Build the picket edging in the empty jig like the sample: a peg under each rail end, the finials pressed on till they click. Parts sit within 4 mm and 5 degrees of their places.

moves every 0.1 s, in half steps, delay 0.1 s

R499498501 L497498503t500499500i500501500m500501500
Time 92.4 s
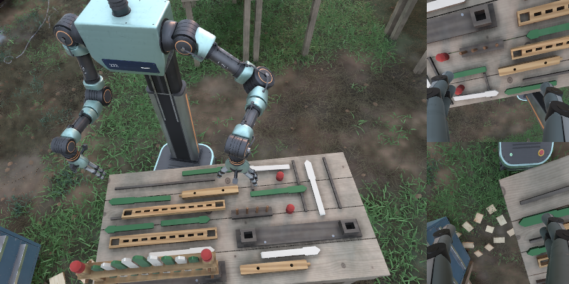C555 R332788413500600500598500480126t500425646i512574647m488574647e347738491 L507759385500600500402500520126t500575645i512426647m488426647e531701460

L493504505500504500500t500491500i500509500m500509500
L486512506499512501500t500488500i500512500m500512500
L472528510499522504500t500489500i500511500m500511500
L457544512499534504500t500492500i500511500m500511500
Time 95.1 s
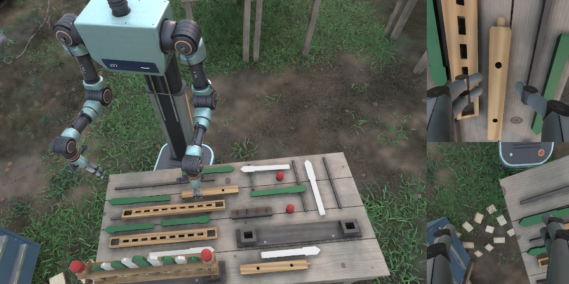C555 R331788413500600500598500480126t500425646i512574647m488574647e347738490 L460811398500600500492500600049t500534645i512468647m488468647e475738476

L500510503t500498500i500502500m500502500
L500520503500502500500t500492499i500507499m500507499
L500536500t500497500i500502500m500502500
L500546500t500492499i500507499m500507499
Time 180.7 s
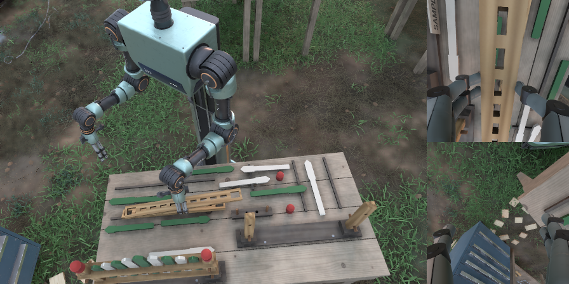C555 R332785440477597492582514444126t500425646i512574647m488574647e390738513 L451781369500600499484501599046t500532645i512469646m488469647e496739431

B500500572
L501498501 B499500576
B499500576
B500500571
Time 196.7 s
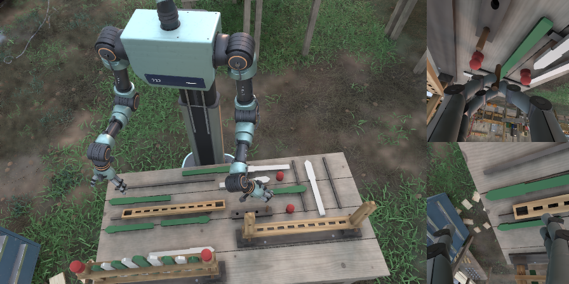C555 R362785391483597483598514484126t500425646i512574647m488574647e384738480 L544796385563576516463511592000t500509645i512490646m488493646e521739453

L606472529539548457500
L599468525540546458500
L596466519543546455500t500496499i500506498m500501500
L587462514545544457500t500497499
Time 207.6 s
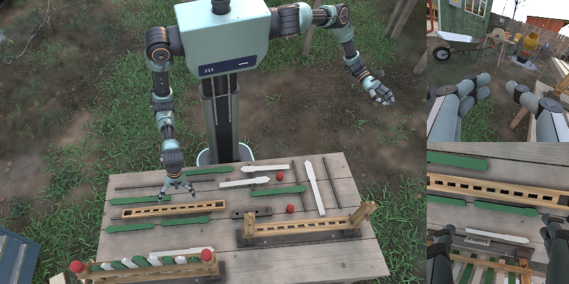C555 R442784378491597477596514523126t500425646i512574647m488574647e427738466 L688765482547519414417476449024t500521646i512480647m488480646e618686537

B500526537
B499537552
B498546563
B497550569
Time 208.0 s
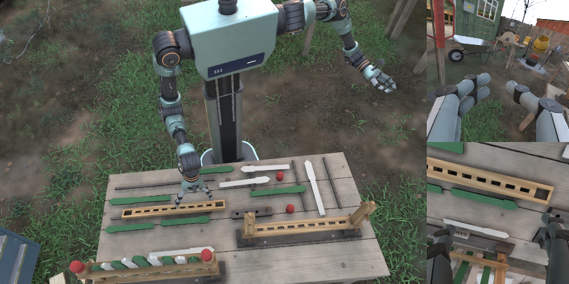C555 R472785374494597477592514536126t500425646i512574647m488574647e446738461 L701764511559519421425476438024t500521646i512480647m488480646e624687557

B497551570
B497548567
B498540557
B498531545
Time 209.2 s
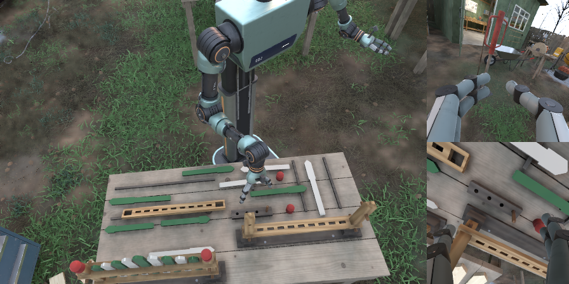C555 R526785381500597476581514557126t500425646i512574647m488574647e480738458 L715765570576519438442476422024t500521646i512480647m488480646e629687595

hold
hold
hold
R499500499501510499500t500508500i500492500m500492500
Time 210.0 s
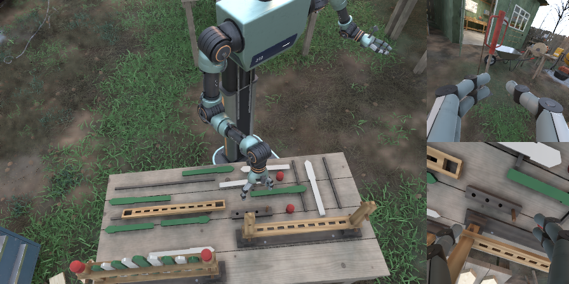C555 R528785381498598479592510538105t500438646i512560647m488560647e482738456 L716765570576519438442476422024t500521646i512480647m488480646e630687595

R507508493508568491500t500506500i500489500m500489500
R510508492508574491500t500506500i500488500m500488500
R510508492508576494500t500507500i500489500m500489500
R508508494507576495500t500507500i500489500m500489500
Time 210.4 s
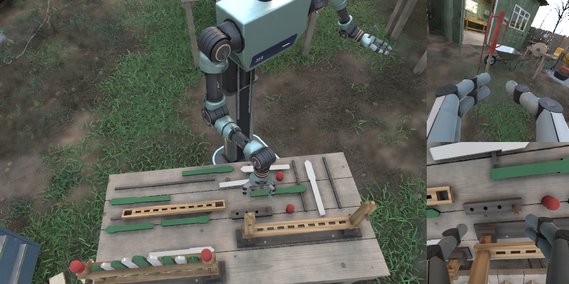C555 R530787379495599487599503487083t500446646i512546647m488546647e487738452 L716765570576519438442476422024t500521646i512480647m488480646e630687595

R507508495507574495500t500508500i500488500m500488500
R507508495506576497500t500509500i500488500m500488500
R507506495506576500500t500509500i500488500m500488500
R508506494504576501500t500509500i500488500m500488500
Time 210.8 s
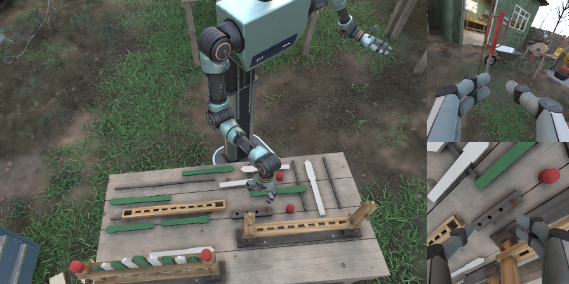C555 R532789379491599495578504438059t500456646i512532647m488532647e492737447 L716765570576519438442476422024t500521646i512480647m488480646e629687595

R508506494503578503500t500510500i500493500m500493500
R508508494502576504500t500512500i500494500m500494500
R507508495502576504500t500512500i500496500m500496500
R507506495500576506500i500499500m500499500
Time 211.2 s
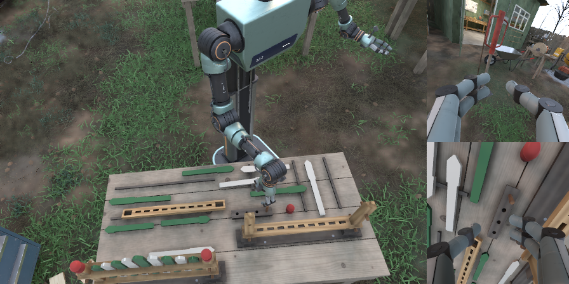C555 R534791377488599503534507406038t500469646i512524647m488524647e497736442 L716765570576519438442476422024t500521646i512480647m488480646e629687595

R508504494502578507500t500508498i500492498m500492498
R510504492500576508500t500504500i500499500m500499500
R510504492499574510500t500507498i500495499m500495499
R512502492499576510500t500513496i500492497m500492497
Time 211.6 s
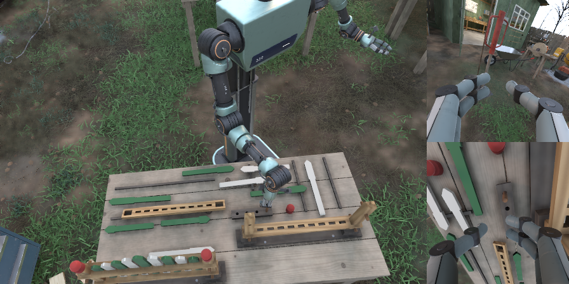C555 R536792376485598511478507403026t500477645i512520646m488520646e502733437 L716765570576519438442476422024t500521646i512480647m488480646e629687595

R512502492499574510500t500500501i500502500m500502500
R512504489498572511500t500496502
R511506491499566510500i500506502m500506502
R511508491500556508500
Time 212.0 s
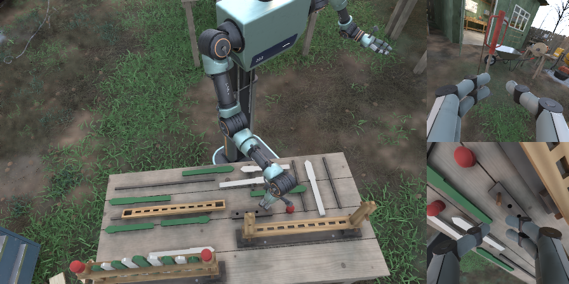C555 R539793374485597518433503426026t500478646i512521646m488521646e506730431 L716765570576519438442476422024t500521646i512480647m488480646e630687595

R510512492499544507500
R507516495499528504500
R501518499499514501500
R499510499500506500500
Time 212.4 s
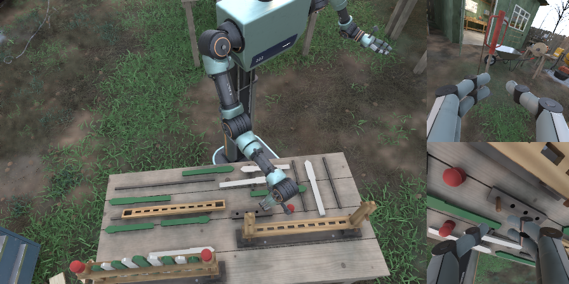C555 R541797373485597521418500443027t500477646i512522647m488522647e508728428 L716765570576519438442476422024t500521646i512480647m488480646e629687595

hold
hold
hold
R499510501
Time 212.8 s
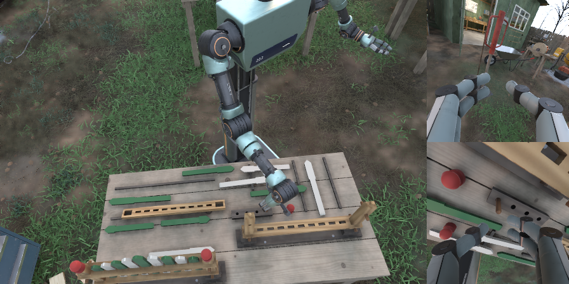C555 R541797373486597522417500444027t500477646i512522647m488522647e508728427 L716765570576519438442476422024t500521646i512480647m488480646e629687595

R497522503
R497536503499500499500
R497546500
R497544500
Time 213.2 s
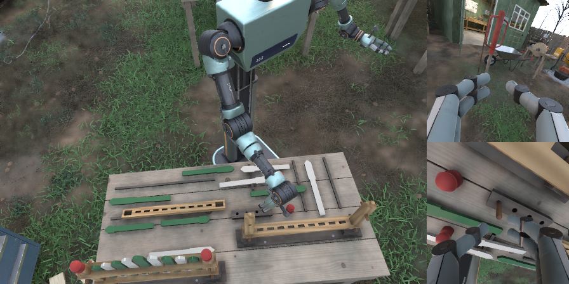C555 R541804373486597521417500444027t500477646i512522647m488522647e509727427 L716765570576519438442476422024t500521646i512480647m488480646e629687595

R497532500
R497520500
R497512500
hold
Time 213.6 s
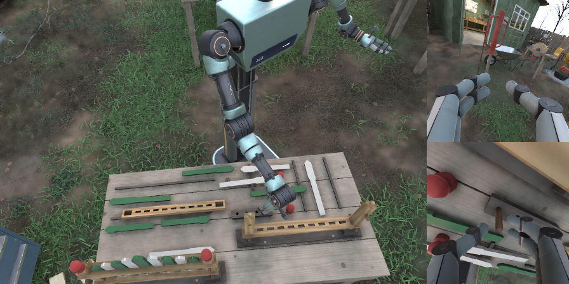C555 R541810373486597521417500444027t500477646i512522647m488522647e510726425 L716765570576519438442476422024t500521646i512480647m488480646e629687595

hold
hold
Rt500506500i500495500m500495500
hold
Rt500506500i500495500m500495500
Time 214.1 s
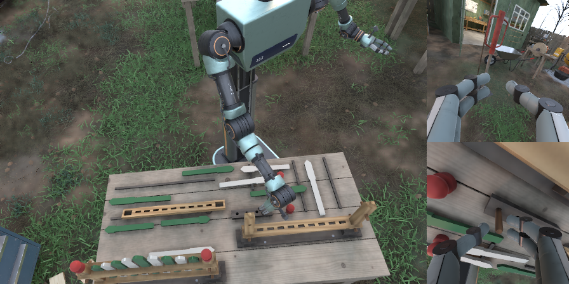C555 R541810373486597521417500444020t500481646i512519647m488519647e510726425 L716765570576519438442476422024t500521646i512480647m488480646e629687595

Rt500506500i500495500m500495500
Rt500505500i500495500m500495500
Rt500506500i500495500m500495500
Rt500506500i500495500m500495500
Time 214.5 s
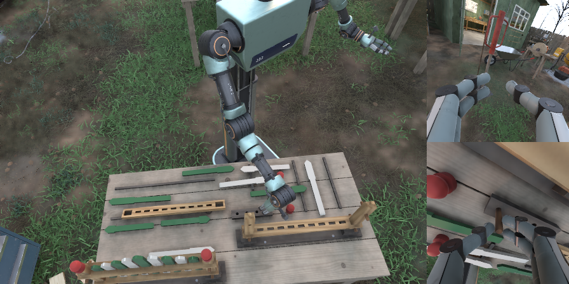C555 R541810373486597521417500444009t500488646i512513647m488513647e510726425 L716765570576519438442476422024t500521646i512480647m488480646e629687595

Rt500506500i500495500m500495500
Rt500505500i500495500m500495500
Rt500500499i500500499m500494500
Rt500502499i500498499m500496499
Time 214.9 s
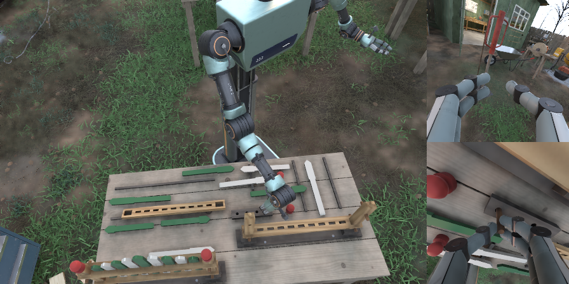C555 R541810373486597521417500444002t500491646i512511647m488510648e510726425 L716765570576519438442476422024t500521646i512480647m488480646e629687595

Rt500506497i500496498m500497498
Rt500508497i500495499
Rt500507498
R499496501t500505498m500497499
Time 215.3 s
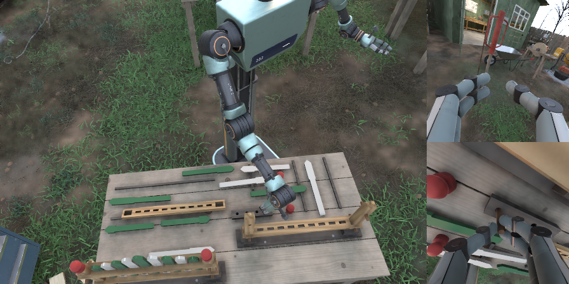C555 R541810373486597521417500444001t500492646i512510647m488510647e510726425 L716765570576519438442476422024t500521646i512480647m488480646e629687595

R499492501t500505498m500496498
R499486501
R497478500
R497470500
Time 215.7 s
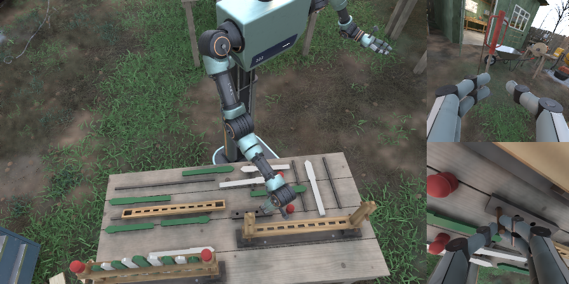C555 R541807373486597521417500444001t500492646i512510647m488510647e510727426 L716765570576519438442476422024t500521646i512480647m488480646e629687595

R497464500i500495498
R497460500
R496458502
R484468499486500506500t500506498m500496499
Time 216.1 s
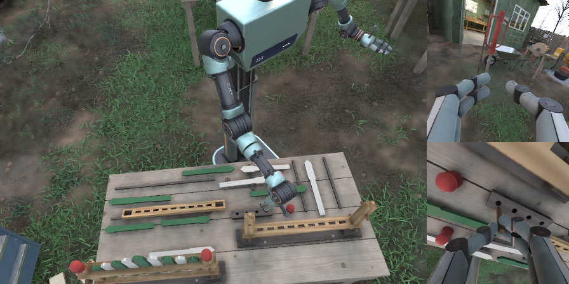C555 R541799373486597521417500444000t500492646i512510647m488509647e508728428 L716765570576519438442476422024t500521646i512480647m488480646e629687595

R467484497464500519500
R448500501448504528500t500506497i500495498m500495498
R433508499438506530500
R425506499433508529500
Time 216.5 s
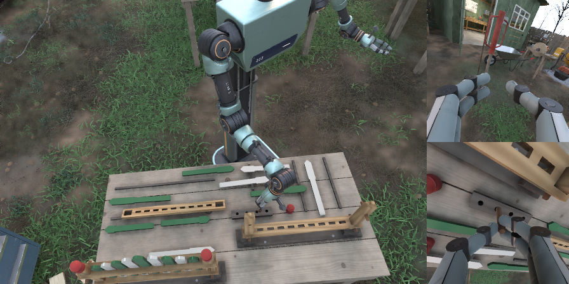C555 R531798372470595490419469451000t500493646i512510647m488509647e504735444 L716765570576519438442476422024t500521646i512480647m488480646e629687595

R419496500431506529500
R424482501431504526500
R425470502430500523500
R437458505430494520500
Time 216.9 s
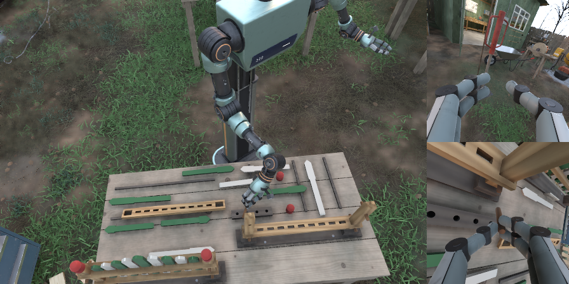C555 R515795371453572449426436478000t500493645i512509647m488509647e497739465 L716765570576519438442476422024t500521646i512480647m488480646e630687595

R448448507430486518500
R465440509433478512500
R483436509437470507500
R502440510444464503500
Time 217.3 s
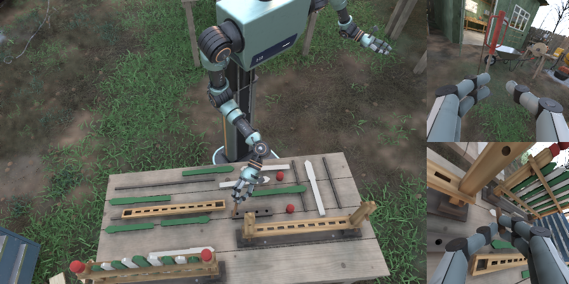C555 R508782372458535416434425502000t500493645i512509647m488509647e489737484 L716765570576519438442476422024t500521646i512480647m488480646e630687595

R517448508452460500500
R527458500463460496500
R529472491473464497500
R523486486481474497500
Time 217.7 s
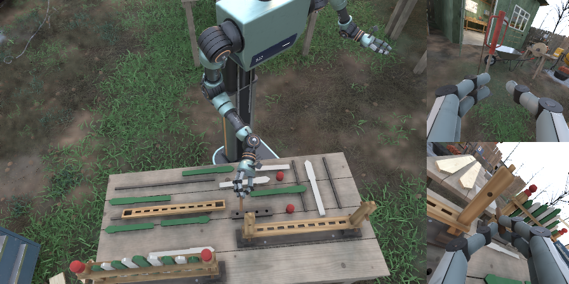C555 R512772373481512403432427505000t500493645i512509647m488509647e483735490 L715765570576519438442476422024t500521646i512480647m488480646e630686595

R515498481489484498500
R508502483
R504502490
hold
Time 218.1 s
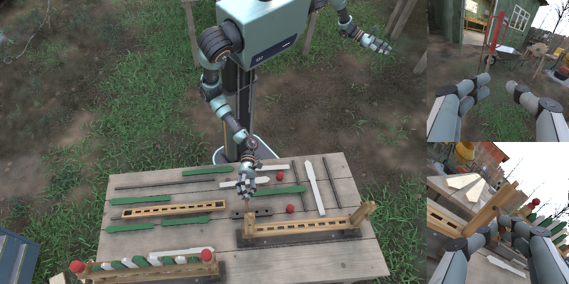C555 R516772370491505401431428503000t500493645i512509647m488509647e481735487 L716765570576519438442476422024t500521646i512480647m488480646e630687595

R497500500
hold
R497504497
R500510494503500500500
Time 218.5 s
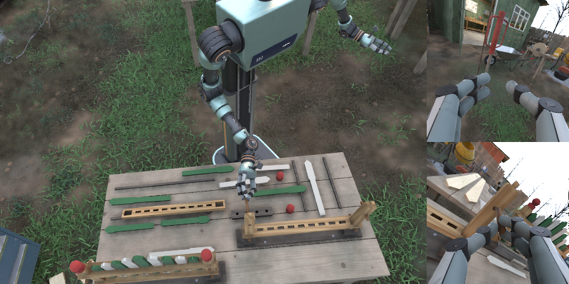C555 R516772370491505401431428503000t500493645i512509647m488509647e481735487 L716765570576519438442476422024t500521646i512480647m488480646e630687595

R501510490
R501506484
R500502482
R499500483
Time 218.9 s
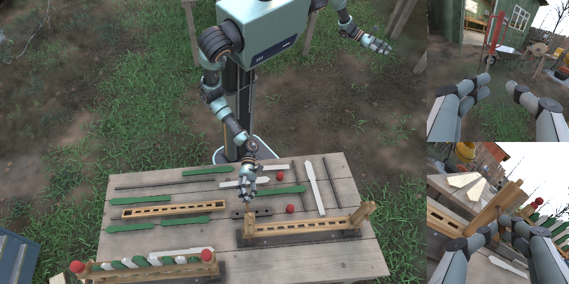C555 R516773367491506401431428502000t500493645i512509647m488509647e481736484 L716765570576519438442476422024t500521646i512480647m488480646e630687595

R499500483
R499500483
R499498486
hold
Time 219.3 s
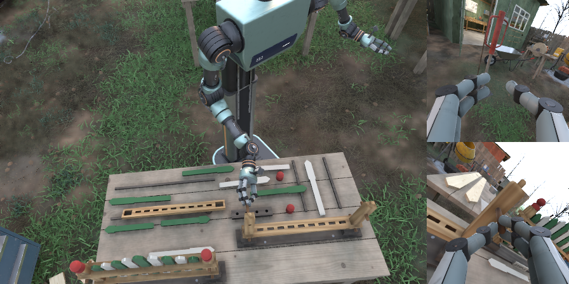C555 R516773364491506401431428502000t500493645i512509647m488509647e481737481 L716765570576519438442476422024t500521646i512480647m488480646e630687595

hold
R499500499
hold
R500500494
R499500486500502500500
R500500473
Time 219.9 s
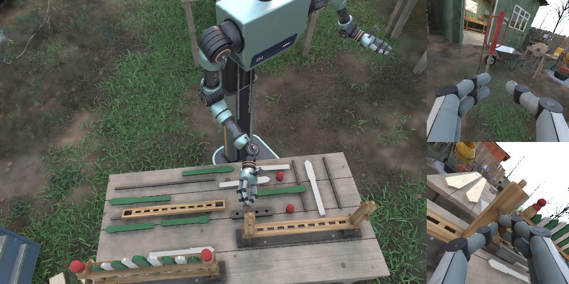C555 R517773363491506401431428502000t500493645i512509647m488509647e482737480 L716765570576519438442476422024t500521646i512480647m488480646e630687595

R501502460
R502500459
R501500466
R500500479
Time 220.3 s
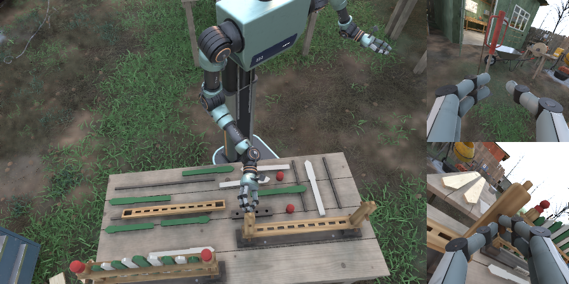C555 R517773355490506401431428503000t500493645i512509647m488509647e482738473 L716765570576519438442476422024t500521646i512480647m488480646e630687595

R498500487
hold
hold
R499500499
